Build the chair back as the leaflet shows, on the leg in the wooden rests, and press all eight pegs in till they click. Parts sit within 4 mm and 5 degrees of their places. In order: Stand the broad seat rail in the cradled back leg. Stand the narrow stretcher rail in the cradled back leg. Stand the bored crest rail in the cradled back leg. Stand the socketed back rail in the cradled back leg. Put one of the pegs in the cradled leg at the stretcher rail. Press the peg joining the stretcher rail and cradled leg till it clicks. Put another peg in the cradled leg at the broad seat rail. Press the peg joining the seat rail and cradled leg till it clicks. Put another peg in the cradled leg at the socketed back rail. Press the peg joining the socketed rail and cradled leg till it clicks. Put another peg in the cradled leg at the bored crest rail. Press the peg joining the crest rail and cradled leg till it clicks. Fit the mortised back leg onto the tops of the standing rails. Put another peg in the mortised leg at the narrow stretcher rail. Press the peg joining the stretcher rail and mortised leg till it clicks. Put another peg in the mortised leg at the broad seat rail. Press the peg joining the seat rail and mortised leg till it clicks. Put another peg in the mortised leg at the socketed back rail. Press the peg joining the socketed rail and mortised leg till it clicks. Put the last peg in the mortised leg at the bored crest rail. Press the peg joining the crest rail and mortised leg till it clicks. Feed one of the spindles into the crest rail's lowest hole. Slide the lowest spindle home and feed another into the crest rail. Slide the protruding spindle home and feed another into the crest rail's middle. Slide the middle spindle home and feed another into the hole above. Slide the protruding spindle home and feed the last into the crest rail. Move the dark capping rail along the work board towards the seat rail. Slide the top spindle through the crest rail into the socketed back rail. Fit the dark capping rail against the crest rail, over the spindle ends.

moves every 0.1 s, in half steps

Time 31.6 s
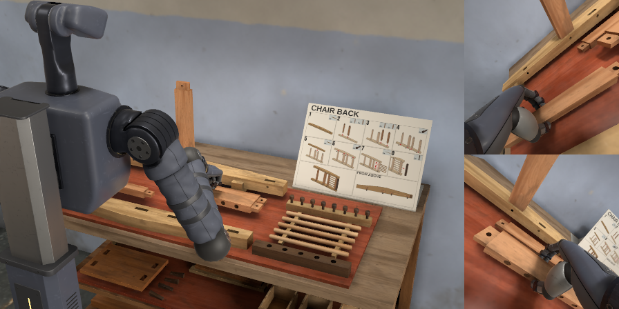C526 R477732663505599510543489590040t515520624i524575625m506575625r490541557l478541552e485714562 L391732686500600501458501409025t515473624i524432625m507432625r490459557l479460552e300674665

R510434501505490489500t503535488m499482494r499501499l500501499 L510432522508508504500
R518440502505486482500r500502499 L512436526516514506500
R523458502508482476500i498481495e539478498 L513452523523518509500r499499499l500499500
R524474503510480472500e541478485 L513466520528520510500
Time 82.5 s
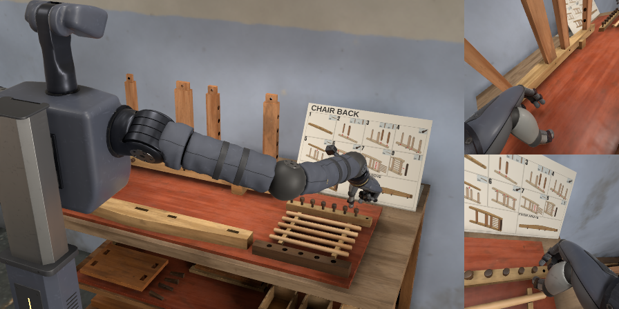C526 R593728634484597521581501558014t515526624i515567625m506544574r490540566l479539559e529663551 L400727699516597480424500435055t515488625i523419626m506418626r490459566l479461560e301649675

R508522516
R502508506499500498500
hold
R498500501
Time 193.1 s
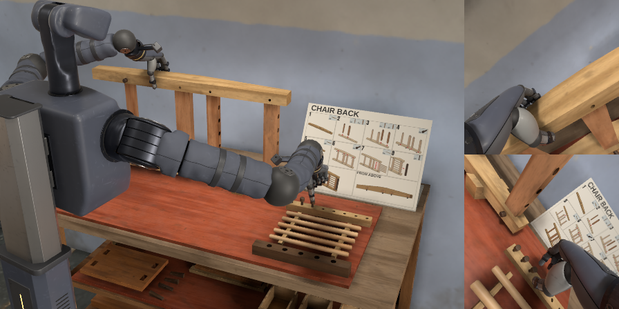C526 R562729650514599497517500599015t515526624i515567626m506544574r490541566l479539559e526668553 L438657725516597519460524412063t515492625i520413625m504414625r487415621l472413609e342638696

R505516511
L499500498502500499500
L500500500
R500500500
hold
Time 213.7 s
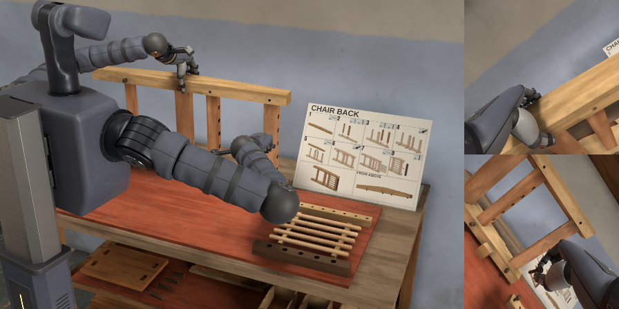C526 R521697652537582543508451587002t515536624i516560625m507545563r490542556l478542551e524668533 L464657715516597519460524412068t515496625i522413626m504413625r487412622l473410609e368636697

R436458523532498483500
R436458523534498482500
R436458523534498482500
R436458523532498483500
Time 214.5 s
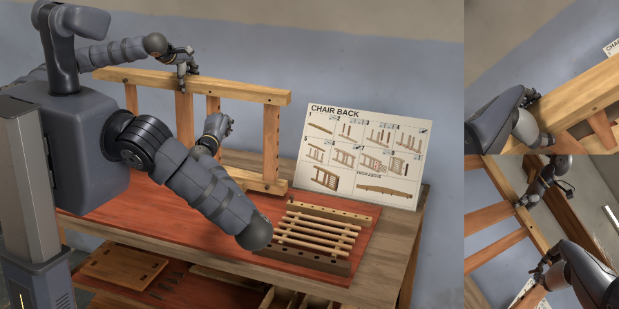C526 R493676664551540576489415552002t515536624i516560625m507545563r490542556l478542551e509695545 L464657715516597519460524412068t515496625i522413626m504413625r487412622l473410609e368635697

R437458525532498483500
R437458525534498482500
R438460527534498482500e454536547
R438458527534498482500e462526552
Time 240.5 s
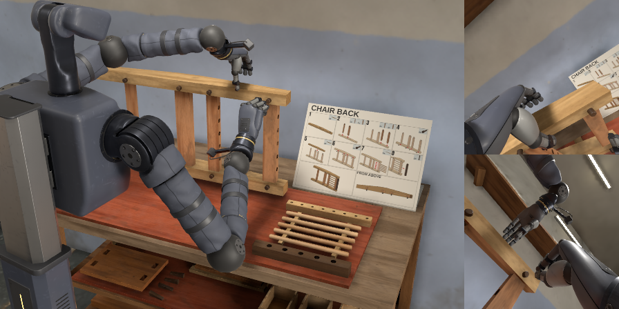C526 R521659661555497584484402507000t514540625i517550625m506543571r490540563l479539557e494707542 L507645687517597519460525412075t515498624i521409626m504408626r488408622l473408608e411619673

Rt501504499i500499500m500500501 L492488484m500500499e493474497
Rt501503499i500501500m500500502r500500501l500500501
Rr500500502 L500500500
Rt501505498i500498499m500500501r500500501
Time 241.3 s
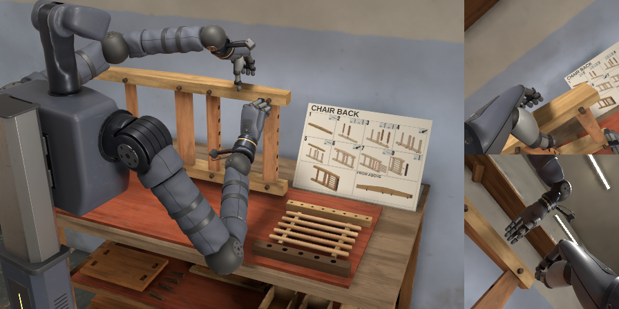C526 R524658656558498581484402508000t513539625i517550625m506543573r491540565l479539559e493707539 L511644681518597518456524413075t515498624i521409626m504408625r488408622l473408608e413615672

R504500495 B500500461
B500500471
Rt501504499
R494500506 L494500509
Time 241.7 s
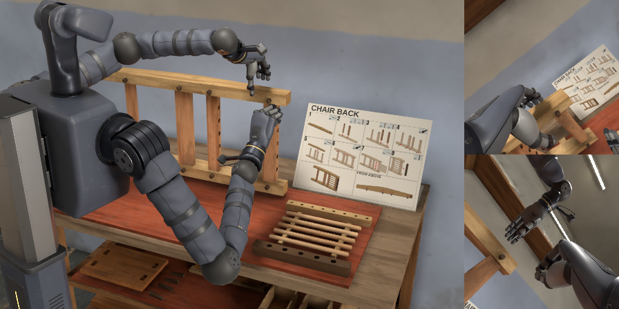C526 R531659645563497577485402509000t513539625i517550625m506543574r491540566l479539559e490707530 L519644671518597517450524417075t515498624i521409626m504408625r488408622l473408608e422615670

L494500509
hold
hold
hold
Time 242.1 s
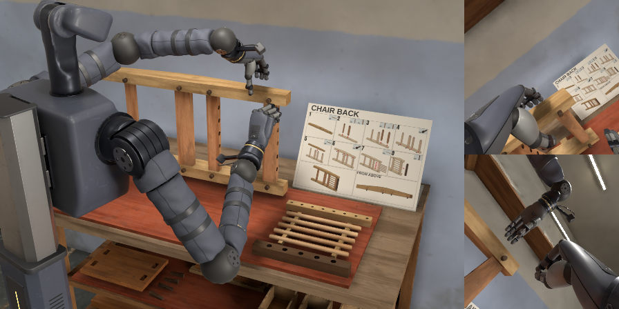C526 R530659646563497577485402509000t513539625i517550625m506543574r491540566l479539559e490707531 L519644672519597517450524417075t515498624i521409626m504408625r488408622l473408608e421615671

hold
Rt501503499
hold
hold
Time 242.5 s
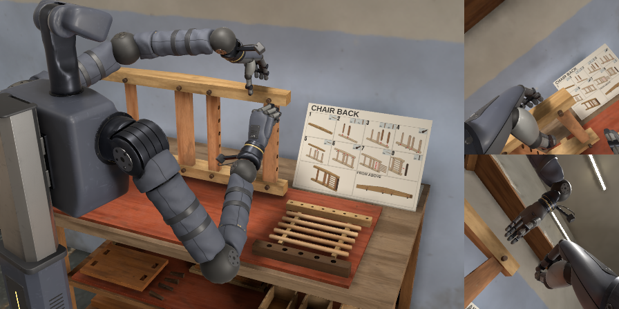C526 R530659646563497577485402509000t513539625i517550625m506543574r491540566l479539559e490707531 L518644672519597517450524417075t515498624i521409626m504408625r488408622l473408608e421615671

Rt501504499
Rt501500500i500508502m500500502
Rt501486502i500522504m499502517
Rt499470502i501542502m498520540
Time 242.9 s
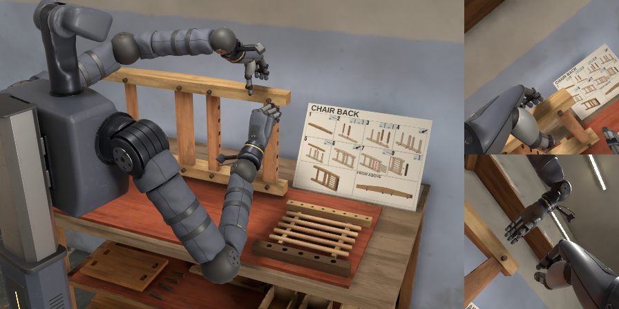C526 R530659646563497577485402509004t514533626i517561628m506543584r491540566l479539559e490707531 L518644672519597517450524417075t515498624i521409626m504408625r488408622l473408608e421615671

Rt501458500i504546499m499544547
Rt501461497i505533497m501555534
Ri505517497m502541513
Rt501487497i503512497m501521501
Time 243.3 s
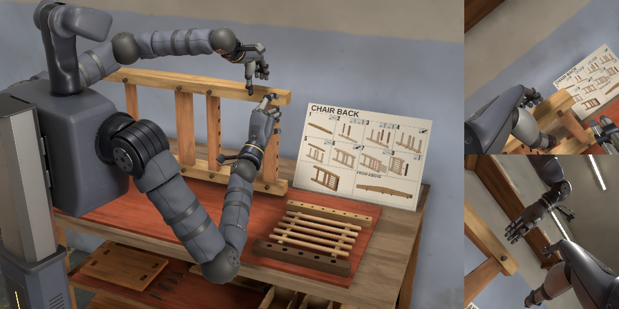C526 R530659646563497577485402509094t515490624i523600626m506598626r491540566l479539559e490707531 L519644672519597517450524417075t515498624i521409626m504408625r488408622l473408608e421615671

Rm500511499
hold
Rt500501500 Li500499500
Rt500501500 Lt500503500i500496500m500498500r500505499l499499500
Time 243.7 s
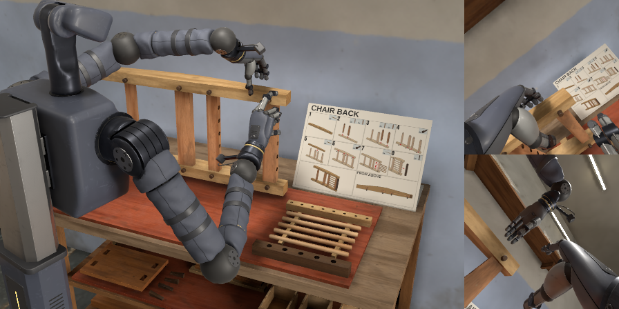C526 R530659646563497577485402509096t515488623i523604625m506606625r491540566l479539559e490707531 L519644672519597517450524417075t515498624i521408626m504408625r488408622l473408608e421615671

Lt500508500i501491500m501493501r500525493l501515503
Lt500512499i502489499m502489500r501546472l505543492
Lt500511498m502488500r502545450l507554467
Li501494499l504535453
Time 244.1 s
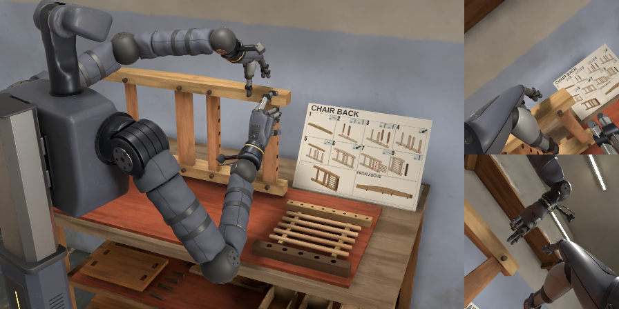C526 R530659646563497577485402509096t515488623i523604625m506606625r491540566l479539559e490707531 L519644672519597517450524417096t515510623i523397625m506396625r489458584l479459590e421615671

Lt500503499i501497499r501507475l501511460
Ll500499483
Lr501500498l500498495
Lr500500498l500499497
Lr500500498
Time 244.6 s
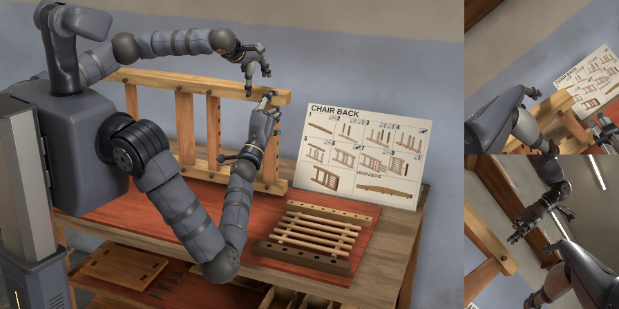C526 R530659646563497577485402509096t515488623i523604625m506606625r491540566l479539559e490707531 L519644672519597517450524417096t515512623i524394624m506394625r490461569l479461561e421615671

R502504499498500501500t500512502i500493501m500493500 L496502493r500499497
R509514496492500506500t500517502i500488501m500488500 L489504476r500500498
R521526491484500513500t500516501m500488500 L480510456r500500498
R527536487478498517500t500511500m500488500e482508483 L469516434502500499500r500500499
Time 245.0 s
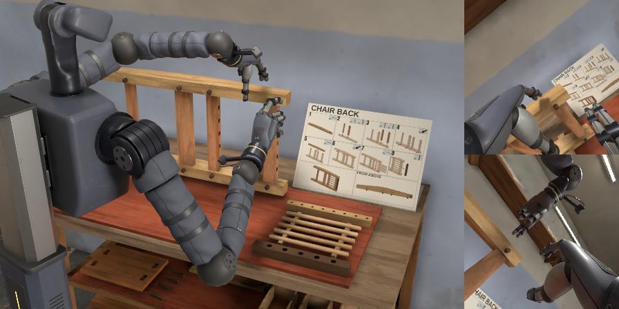C526 R534663645563508577492402517074t515504625i523592626m506594625r491540566l479539559e488708530 L515646665519597517450525417096t515512623i524394624m506394625r490460567l478461560e421616671

R531542485473498520500t500511500i501494499m500488500e519480463 L462528432507500496500t500487502i500511501m500507500
R533546485471498522500t500514500i500491499m500488500e560442446 L461548449514502488500t500482502i500516501m500512500
R537552487469498523500t500514500i500490500m500488500 L464566471522502483500t500483501i500515501m500512500
R540554488468498524500t500510500i500489500m500488500 L470572494526502481500t500488500i500513500m500512500
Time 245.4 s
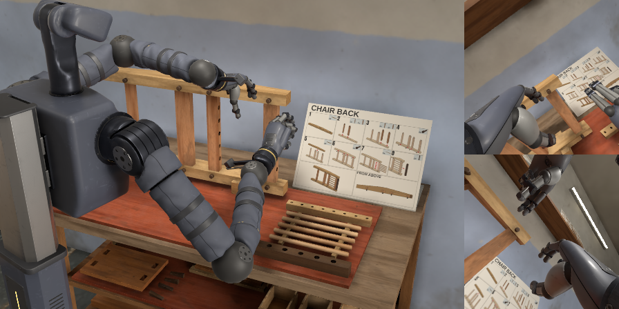C526 R541675642558535574507408538047t515519625i523583625m506579625r491540566l479539559e498698520 L508657656529591529453541422072t515495624i524410625m506406625r490460566l478461560e419618674

R539554486468500524500t500509500i500488500m500488500 L473572506527502480500t500488500i500513500m500512500
R538552485469500523500t500508500i500488500m500488500 L477570508527502480500t500484500i500512500m500512500
R538552485469498523500t500503500i500488500m500495500 L476570507527502480500i500512500m500512500e503554508
R539552486468498524500t500503500i500495500m500495500 L476570507527502480500t500490500i500512500m500512500
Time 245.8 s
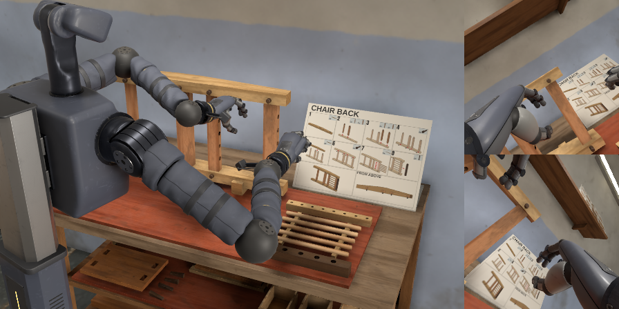C526 R549688638549560563521422559026t515527625i524568626m506568625r491540566l479539559e511680514 L503672658544577546460563433041t515480624i524426625m506421625r490460566l478461560e419628677

R540552488468498524500i500499500m500499500 L477572508526502478500t500491500i500511500m500512500
R540550488469500523500t500506498i500499499m500496499r500500499l500500499 L478572510528502477500t500493500i500505500m500512500e503576501
R539552486469500523500t500502500i500498500m500499500r499500500l501500500 L477572508529502478500t500497500i500504500m500505500e493596504
R537552487469498525500t499500500 L475572509527502480500t500498500m500505500e488596501
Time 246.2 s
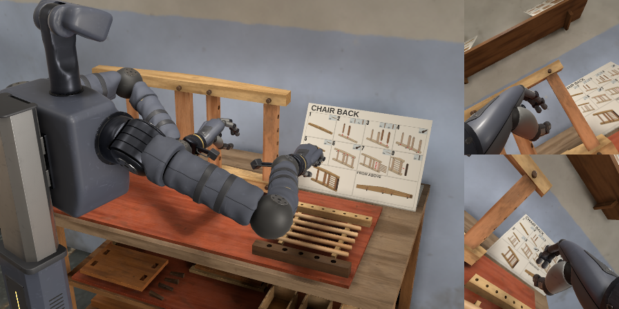C526 R558700635536581546533443575021t515530624i524566625m506565625r490540565l479539559e519665515 L498687661556557560471581449024t515473625i524434625m506433625r490460566l478461560e419644677

R537552487469498525500r500500501l500500501 L479574512527502480500t501495499i499504499m500502499e483596497
R540550488469498523500t500499500i500499500 L484576516528502477500t500499500i500501500m500502500e479600490
R540554488469498523500 L496578522524504479500m500501500e475602483
R538554489469500523500 L520574537517502486500t500501500e471594481
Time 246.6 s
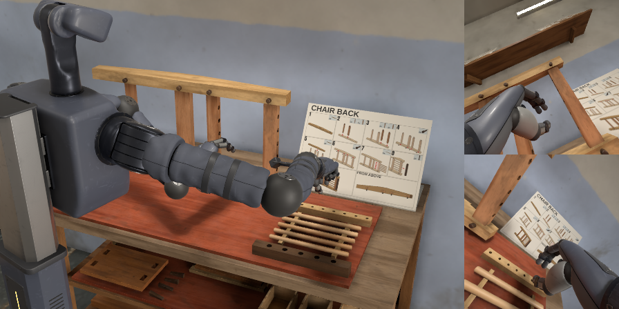C526 R566713631520594526540468586022t515529624i524565626m506565625r490540566l478539560e524656522 L497703665565536567484593466021t515471624i524436625m506435625r490460566l478461560e414666675

R538554489469500523500 L541568547510502493500e473584474
R539554491469498523500 L548558547e483566471
R536558493472498523500 L544544541e495546470
R529568500478498517500 L534528530e501530476
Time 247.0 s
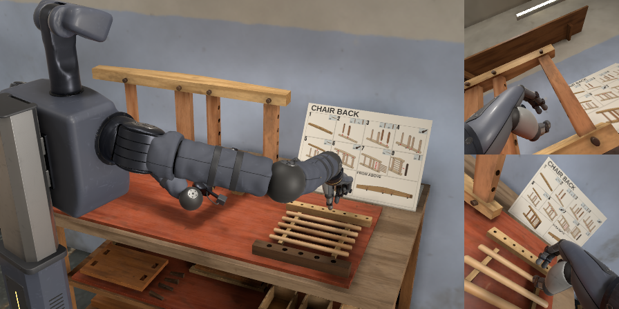C526 R574726629503600505542494590022t515529624i524565626m506565625r490540566l478539560e527655535 L506715675565533568485594469021t515471624i524436625m506435625r490460566l478461560e411681669

R522570504485498510500 L522516519e501518483
R512556507493500504500 L510506508e502508492
R504534507
R502514503
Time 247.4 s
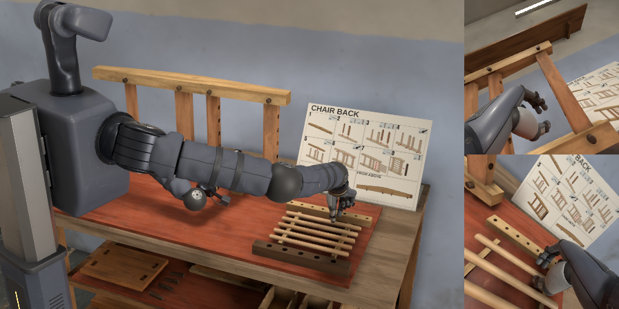C526 R576736630500600500542500591022t515529624i524565626m506565625r490540566l478539560e526661545 L508716676566533568485594469021t515471624i524436625m506435625r490460566l478461560e411683666

R500504500
hold
R500500500
hold
hold
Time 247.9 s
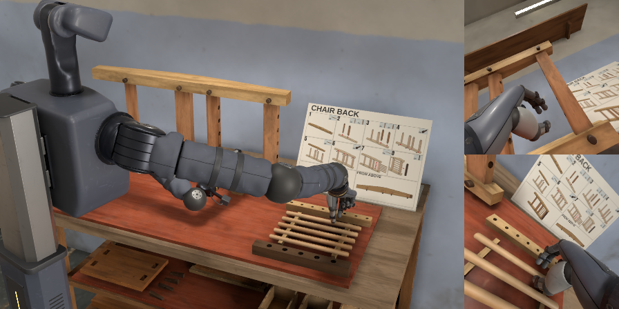C526 R576737630500600500542500591022t515529624i524565626m506565625r490540566l478539560e526661545 L508716676566533568485594469021t515471624i524436625m506435625r490460566l478461560e411683667

R499510498
R501520497
R500524500
R500518500
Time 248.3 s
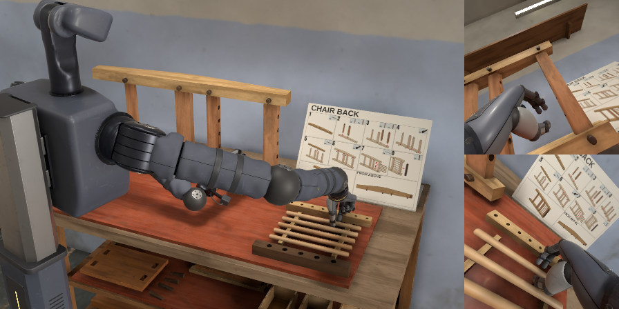C526 R576741630500600500542500591022t515529624i524565626m506565625r490540566l478539560e526663546 L508716676566533568485594469021t515471624i524436625m506435625r490460566l478461560e411683667

R498510501
R500504500
R500500500
Rt500504500i500495500m500496500
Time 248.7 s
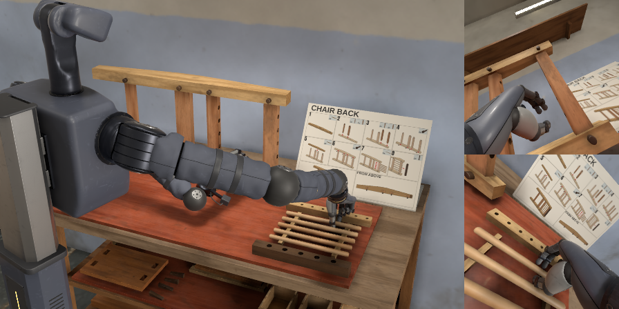C526 R576742630500600500542500591022t515529624i524565626m506565625r490540566l478539560e525664547 L508716676566533568485594469021t515471624i524436625m506435625r490460566l478461560e411683667

Rt500505500m500495500
Ri500494500m500495500
Rt500504500i500494500m500495500
Rt500504500m500495500
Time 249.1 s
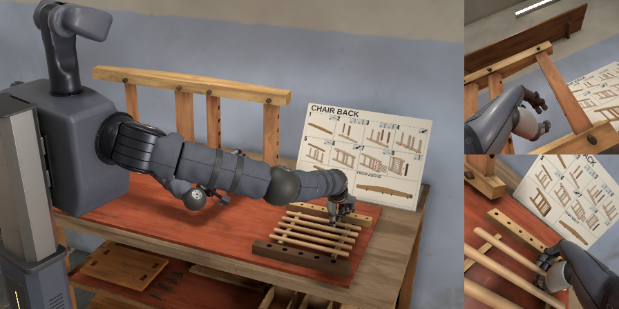C526 R576741630500600500542500591012t515533625i524559626m506559626r490540566l478539560e525664546 L508716676566533568485594469021t515471624i524436625m506435625r490460566l478461560e411683667

Rt500503499i500498499m500499499
R499500498498500501500t501508497i499498498m500498498r500500498l501500498
Rt501512496i499496498m500497498r500500497
Ri499495498m500496498l501500497
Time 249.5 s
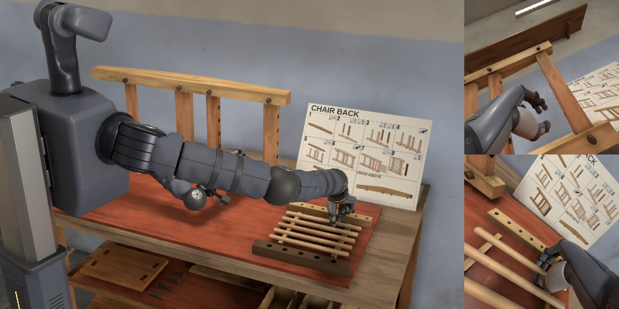C526 R576742629500600500542500591010t515535624i524559625m506559625r490540564l479539558e525664547 L508716676566533568485594469021t515471624i524436625m506435625r490460566l478461560e411683667

Ri499494498m500495498r500500497l501500497
Ri499493498r500500497
Rl500500498
Ri499494498r500500497l500500498
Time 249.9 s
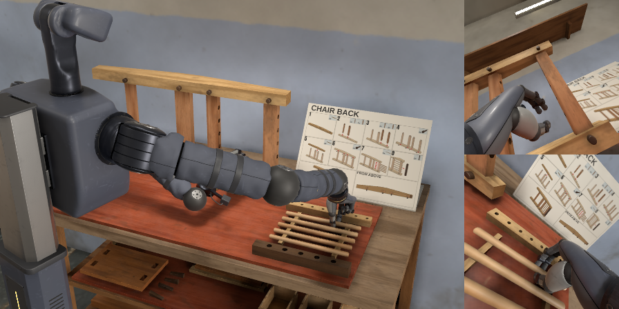C526 R576742629500600500542500591010t515534624i524559625m506559625r491540561l479539555e525664547 L508716676566533568485594469021t515471624i524436625m506435625r490460566l478461560e411683667

R500496500
R500480500r500500497l500501498
R501462502502500499500
R500452507503500498500
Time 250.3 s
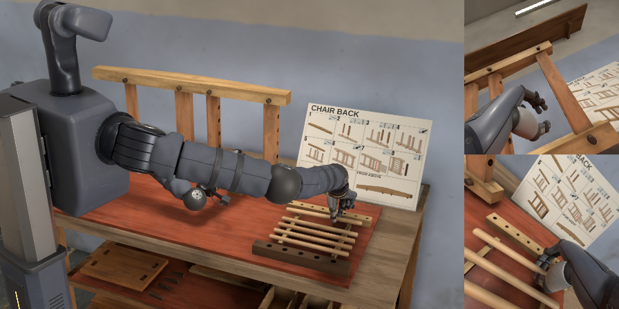C526 R577736630500600501542499591010t515534624i524559625m506559625r491540558l479540553e526662545 L508716676566533568485594469021t515471624i524436625m506435625r490460566l478461560e411683667

R497450517508500497500r499501498l500501498
R496458534517500493500
R498468552526500488500
R497474560532500486500r500502499l500501499
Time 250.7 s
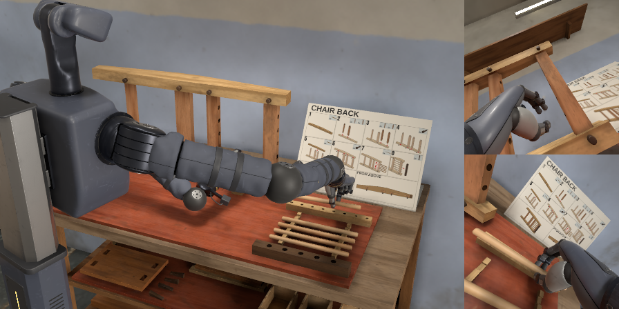C526 R577727639507599515542483589010t515534624i524559625m506559625r490541556l478541551e527660544 L508716676566533568485594469021t515471624i524436625m506435625r490460566l478461560e411683667

R496474563533500485500
R496474563532500486500
R498474562532500486500
R495480554527500487500
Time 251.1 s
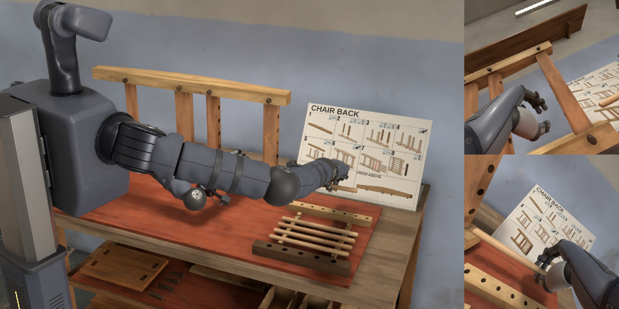C526 R576722653517591538538458582010t515534624i524559625m506559625r490542556l478542551e525664547 L508716676566533568485594469021t515471624i524436625m506435625r490460566l478461560e411683667

R493484543522500490500
R485490532514498496500
R482496519505500497500e491524501
R487498509e492522498
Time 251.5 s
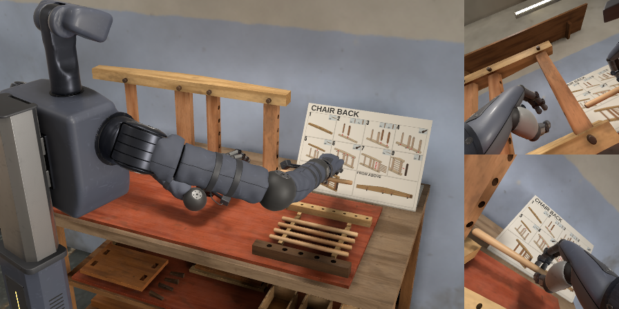C526 R573720660521587545536450579010t515534624i524559625m506559625r490543556l478542551e524668549 L508716676566533568485594469021t515471624i524436625m506435625r490460566l478461560e411683667

R494500502
hold
hold
hold
R494496506
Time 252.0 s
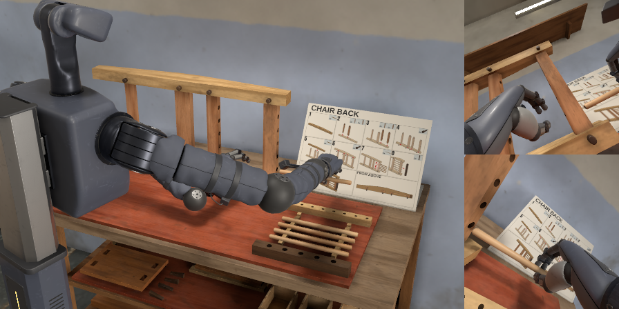C526 R573720660521587545536450579010t515534624i524559625m506559625r490543556l478542551e523670549 L508716676566533568485594469021t515471624i524436625m506435625r490460566l478461560e411683667

R491492511
R491494508
hold
hold
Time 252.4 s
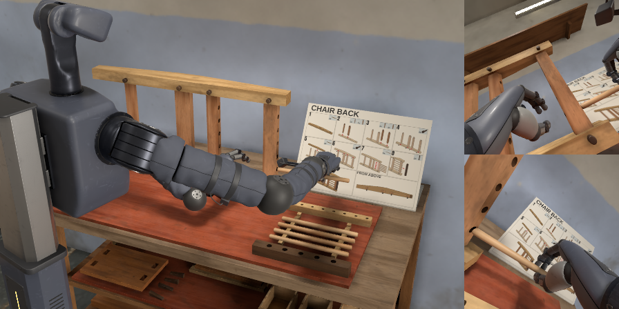C526 R572719661521587545536450579010t515534624i524559625m506559625r490543556l478542551e522672549 L508716676566533568485594469021t515471624i524436625m506435625r490460566l478461560e411683667

hold
R497500502
R492500506
R489500505
R491500504
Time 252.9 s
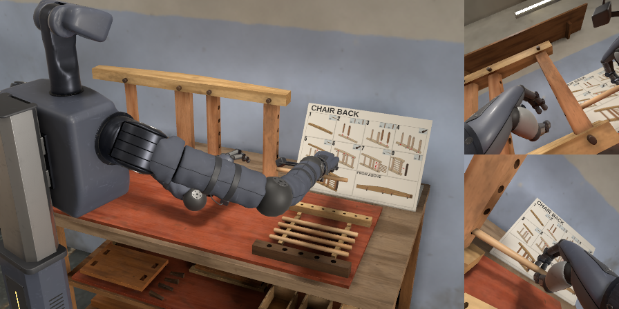C526 R570719662521587545536450579010t515534624i524559625m506559625r490543556l478542551e522673549 L508716676566533568485594469021t515471624i524436625m506435625r490460566l478461560e411683667

hold
R498498501
hold
hold
R494502499501502502500
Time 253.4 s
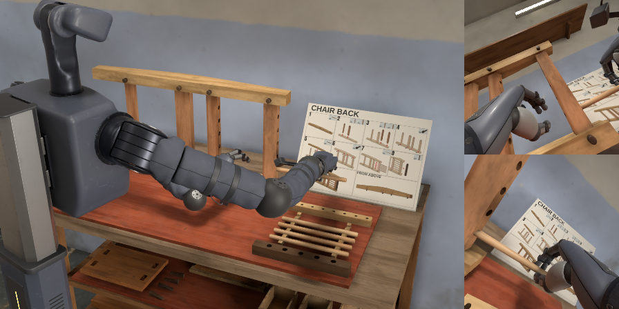C526 R570719663521587545537450579010t515534624i524559625m506559625r490543556l478542551e521674549 L508716676566533568485594469021t515471624i524436625m506435625r490460566l478461560e411683667

R487506499502504503500t502510497
R477506506
R470500513
R465498516
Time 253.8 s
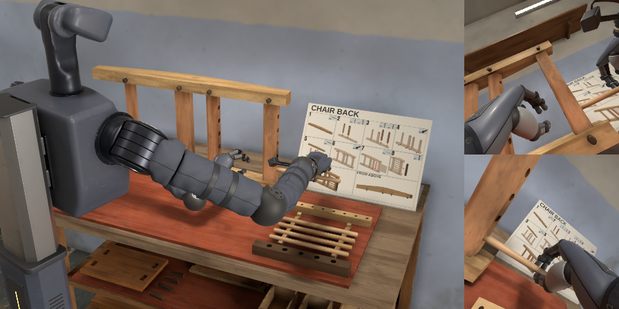C526 R564720664520587546538450578010t515534624i524559625m506559625r490543556l478542551e519679549 L508716676566533568485594469021t515471624i524436625m506435625r490460566l478461560e411683667

R462500518
R459500518
R456500520501500502500
R452498522
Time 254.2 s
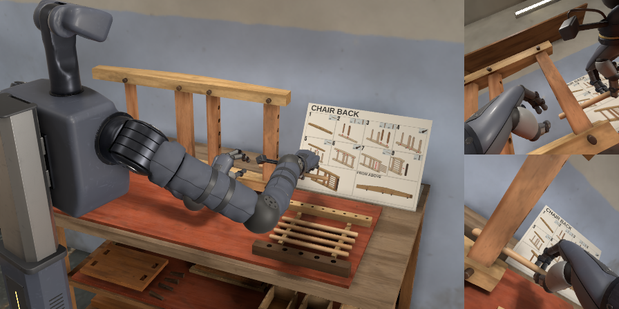C526 R555720668520587546539450577010t515534624i524559625m506559625r490543556l478542551e515685550 L508716676566533568485594469021t515471624i524436625m506435625r490460566l478461560e411683667

R446500524
R443500526
R444500525
R456498520
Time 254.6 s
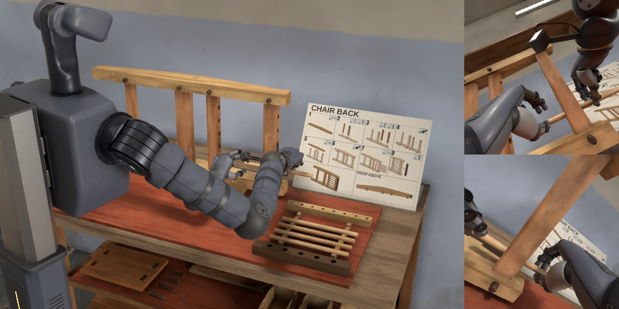C526 R543720674520587546539450577010t515534624i524559625m506559625r490543556l478542551e509692554 L508716677566533568485594469021t515471624i524436625m506435625r490460566l478461560e411683667

R468500514
R484500508 L500500500
hold
hold
hold
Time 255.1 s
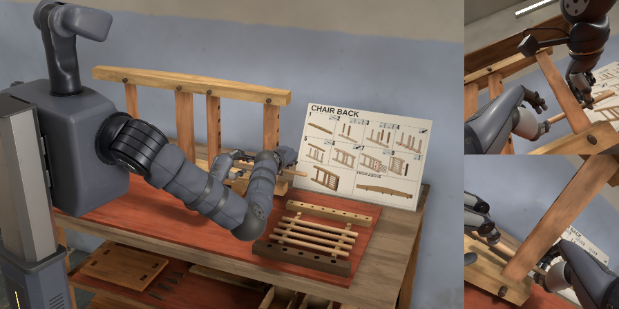C526 R540720675520587546539450577010t515534624i524559625m506559625r490543556l478542551e507694555 L508716677566533568485594469021t515471624i524436625m506435625r490460566l478461560e411683667

Rt501505498i499497499m500497499 L514502503e504510488
Rt499500500i500499500m500499500 L528504506e506518477
Rt500499500i500502500m500502500 L534506508e511520469
R501496497t500498500i500503500m500503500 L535508513e514516467
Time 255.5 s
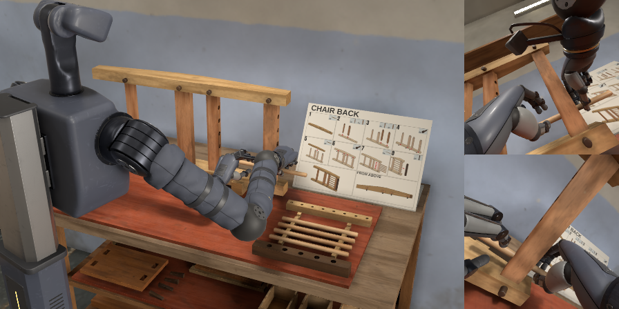C526 R540720675520587546539450577012t515533624i524559625m506560625r490543556l478542551e507694555 L513717678565533568485594469021t515471624i524436625m506435625r490460566l478461560e412686662

R500482486t500497500i500504500m500504500 L526506514e511512473
R504470471496500501500t500497500i500504500m500504500 L515506512e505510482
R522482450486500504500i500503500r500498502l500499501 L506502508e501508490
R540500430478500510500t500498500i500502500r500498506l501498505 L501500502e499508496
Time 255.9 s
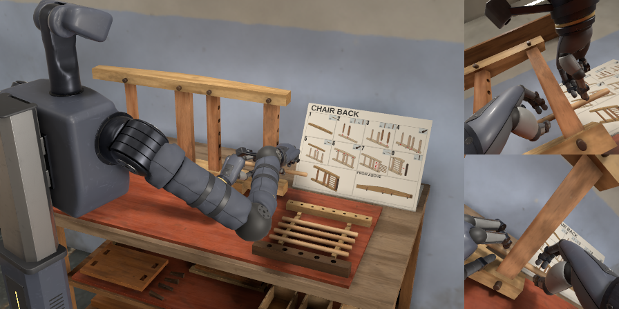C526 R542716669519589542540454580019t515530624i524564625m506564625r490542556l478542551e511690550 L517718680566533568485594469021t515471624i524436625m506435625r490460566l478461560e414688658

R551512421473498513500m500501500r500500505l500498504 L500500500e496508498
R553518417468498514500i500501500r500499504l501498504 Le496508498
R555518416468498514500r500500502l500499505
R553518417468498514500r500500502 L500500500
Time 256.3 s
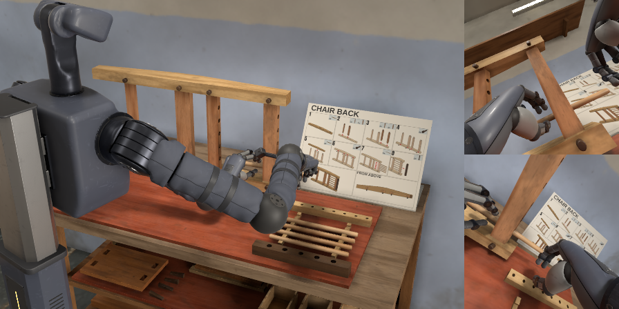C526 R553720650509597521542477588022t515529624i524565625m506565625r490540562l479539556e519678540 L517718680566533568485594469021t515471624i524436625m506435625r490460566l478461560e413690657

R554518419468498514500r500500502
R556518417468500514500r500500502 L500500500
R556520417470500513500r500500502
R551524421470498513500r500500502
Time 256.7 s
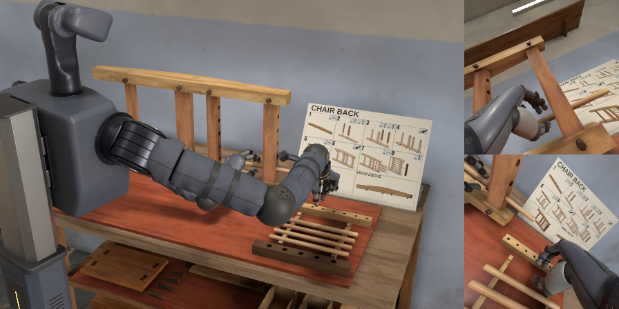C526 R565724630499600498543502590022t515529624i524565625m506565625r490541564l478539559e522671537 L518718680566533568485594469021t515471624i524436625m506435625r490460566l478461560e413690657

R542538441476498511500
R534554465483500507500
R519552489491500504500
R508536502
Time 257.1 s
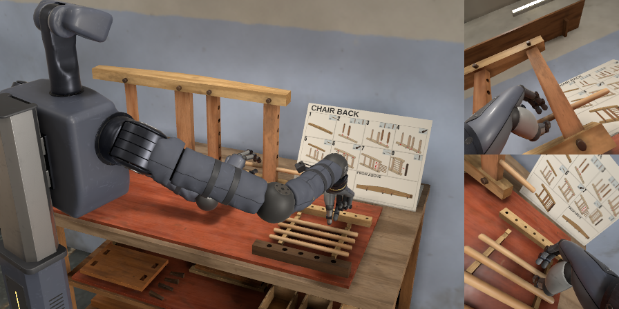C526 R572734621492599485541517590022t515529624i524565625m506565625r490541566l478539559e522672542 L518718680566533568485594469021t515471624i524436625m506435625r490460566l478461560e413690657

R502518503
hold
R498500501
hold
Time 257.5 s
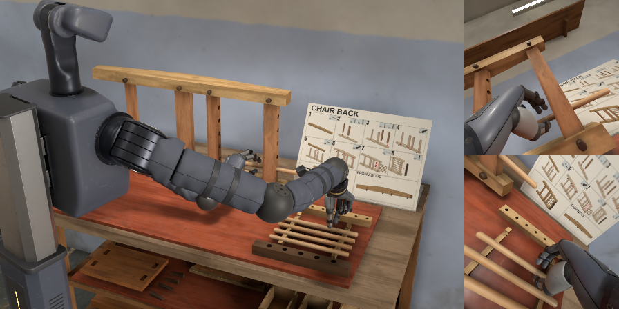C526 R572736621492599485541517589022t515529624i524565625m506565625r490541566l478539559e522673543 L517718680566533568485594469021t515471624i524436625m506435625r490460566l478461560e413690657

hold
R500500500
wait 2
R500510500 L503502505
R500520500 L508506509e504506485
